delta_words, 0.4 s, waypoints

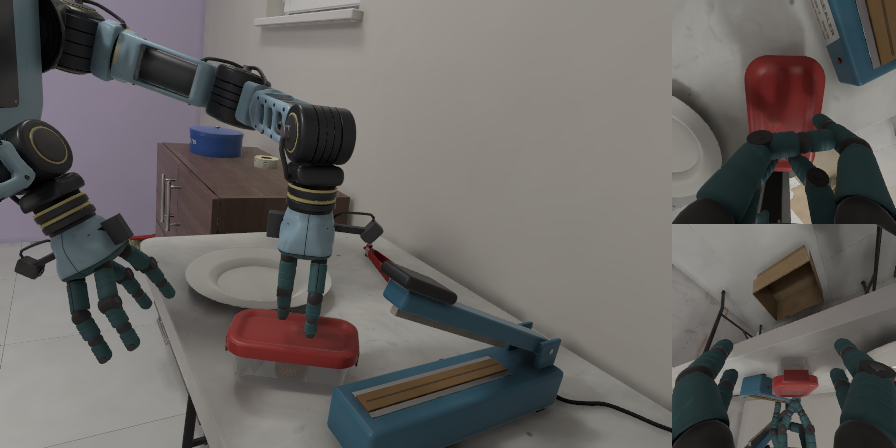R -206 311 504, 55 83 1, -2 0 100, 105, tips 19 -61 131, 19 61 131, -19 61 132, -19 -61 131. L -10 282 529, 0 100 0, 1 0 -100, 0, tips 19 38 136, 19 32 100, -19 -5 136, -19 3 135. Camera 387, 4 30 95, 99 -14 0

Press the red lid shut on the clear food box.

R right 0 open 1t500499500i500500500m500500500r500500500 L right 2 down 8 away 7t500470496i500488415m500527379r500476376
